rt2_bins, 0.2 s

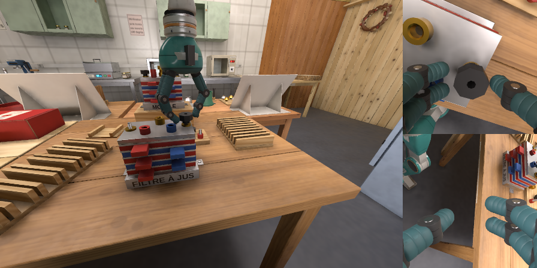R 296 -224 280, -10 73 -68, 55 61 57, 30, tips 0 -24 145, 12 23 147, -12 23 146. L 443 220 155, 0 0 -100, 86 -51 0, 39, tips 0 28 145, 12 -28 147, -12 -28 147. Base. Head 28 27. Camera 189 43 254, 79 42 -45, 47 -88 0

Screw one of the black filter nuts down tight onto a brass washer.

0 128 128 128 128 128 128 194 128 128 128 128 128 128 128 128 128 128 128 128 126 127 211 176 128 128 128 128 128 128 128 128 128 128 128 128 128 128
